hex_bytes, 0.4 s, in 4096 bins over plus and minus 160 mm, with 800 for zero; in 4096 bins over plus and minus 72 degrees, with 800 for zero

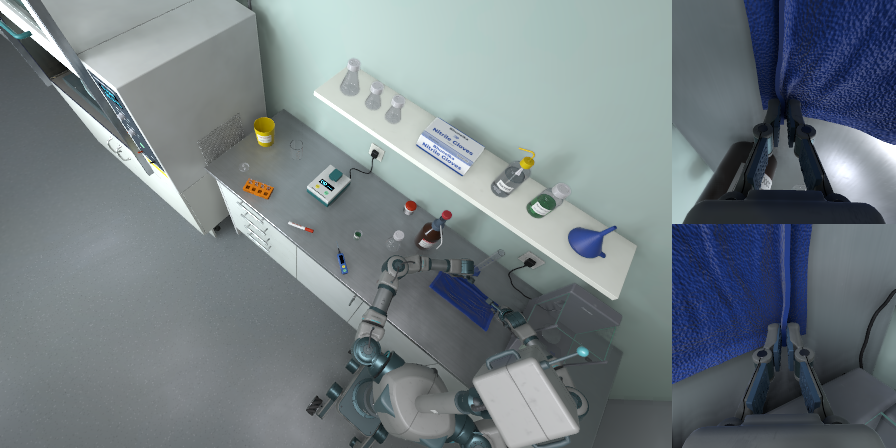R 924 1477 335, 20 88 42, 57 -46 68, 5. L 703 1475 529, 3 95 30, -62 25 -74, 6. Base. Camera 1502, 10 89 45, 99 -11 0

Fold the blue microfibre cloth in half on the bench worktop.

803896801802803800AA27F87727F8800800800A97800800800
